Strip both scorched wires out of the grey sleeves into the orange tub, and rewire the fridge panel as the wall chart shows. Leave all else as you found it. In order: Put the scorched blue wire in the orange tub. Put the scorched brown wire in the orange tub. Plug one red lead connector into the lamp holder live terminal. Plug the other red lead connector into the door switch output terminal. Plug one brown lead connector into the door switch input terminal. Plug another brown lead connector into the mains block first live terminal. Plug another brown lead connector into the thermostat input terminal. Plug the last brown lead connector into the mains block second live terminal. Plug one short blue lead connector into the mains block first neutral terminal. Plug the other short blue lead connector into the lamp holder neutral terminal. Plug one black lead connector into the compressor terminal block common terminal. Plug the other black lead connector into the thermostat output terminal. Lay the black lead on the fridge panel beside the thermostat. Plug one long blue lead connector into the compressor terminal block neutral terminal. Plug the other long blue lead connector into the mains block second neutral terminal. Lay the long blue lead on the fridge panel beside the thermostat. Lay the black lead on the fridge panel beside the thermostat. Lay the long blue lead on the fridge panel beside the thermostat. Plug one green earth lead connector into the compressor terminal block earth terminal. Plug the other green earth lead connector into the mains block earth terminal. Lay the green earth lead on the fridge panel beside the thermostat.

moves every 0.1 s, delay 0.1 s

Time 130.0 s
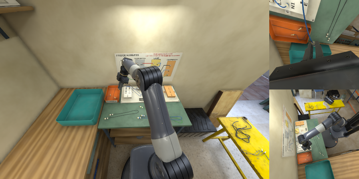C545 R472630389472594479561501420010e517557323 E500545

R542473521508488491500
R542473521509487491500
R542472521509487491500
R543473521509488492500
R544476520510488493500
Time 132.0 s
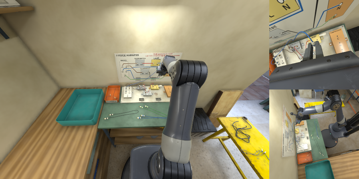C545 R562629423499585553600500501010e550547316 E500545

R501547505511489502500
R501547505510490502500
R501544506509491501500
R500541507508492501500
R499534509506495501500
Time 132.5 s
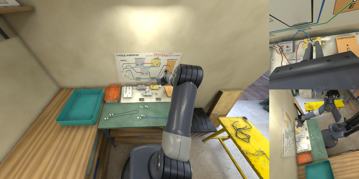C545 R563655427486573567598500520010e556559326 E500545

R498523510
R497511507
R499502502
hold
hold
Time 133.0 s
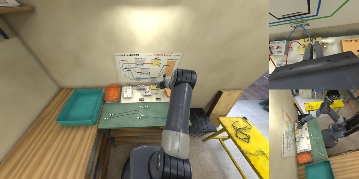C545 R562664431484570569597500523010e557565330 E500545

hold
hold
R499499499
hold
R499499499
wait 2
R501502499
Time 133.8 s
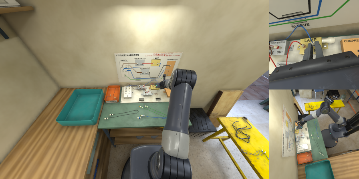C545 R562664431484570569597500523010e557565330 E500545

R501504499
R501504499
R500504499
R500505499
R500505499
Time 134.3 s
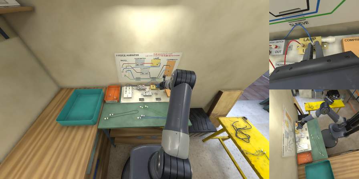C545 R562666431484570570597500523010e557566332 E500545

R500505499
hold
hold
R500506499
R500509499
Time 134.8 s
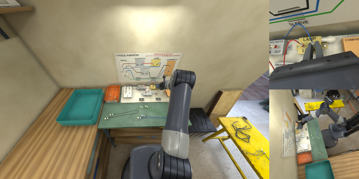C545 R562667431483570570597500523010e557567332 E500545

R500512499
R500514499
hold
R500509499
R500504499
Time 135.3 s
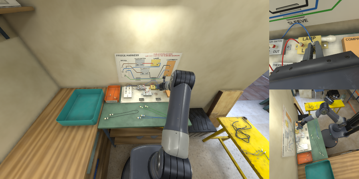C545 R562668432483569571597500523010e558568333 E500545

R500499499
R500497499
hold
hold
R500498499
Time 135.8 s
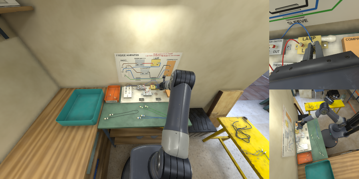C545 R562668431484570569597500523010e557567332 E500545

R500499499501500500513
hold
hold
hold
R501497497499500500504
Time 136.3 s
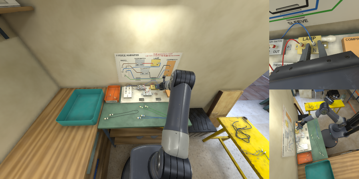C545 R562668431484570570597500523023e557567332 E500545

R503481488498501500500
R504465478497503499500
R499467474493507499500
R492476476489510499500
R483485478487511498500
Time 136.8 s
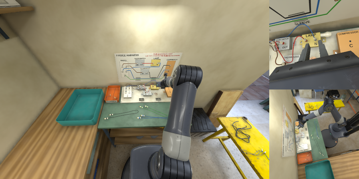C545 R562655421491577563599501514027e553554322 E500545

R475493479487512498500
R469498479487513499500
R467499479487513500500
R468499478486513501500
R468499478486513501500
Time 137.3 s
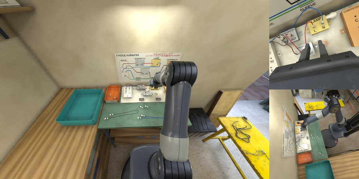C545 R545653410504591542600501490027e541548318 E500545

R467499478486513502500
R466499478486513503500
R466499478486513504500
R466500478486513505500
R467500479487513505500
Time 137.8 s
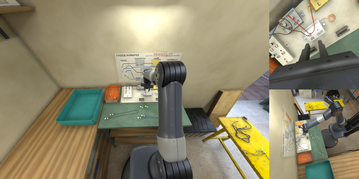C545 R526653398505599516594500466027e532549318 E500545

R467500478487513506500
R467500478488513507500
R466499478488513507500
R467499478488513507500
R467500479488513508500
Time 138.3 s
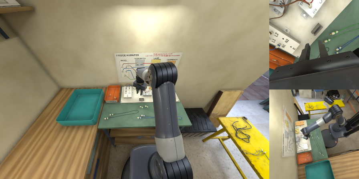C545 R509653387496600494584500445027e527550320 E500545

R467500479489513509500
R466499478490512510500
R467499477490512510500
R468500478490513511500
R468500479491513511500
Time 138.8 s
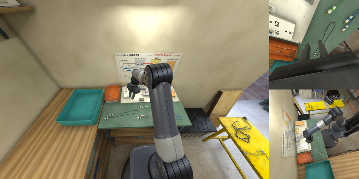C545 R489653375473593477566500425027e523552320 E500545

R467501478492513511500
R467503478492513512500
R467504479492513512500
R468506479493513512500
R468507478494513513500
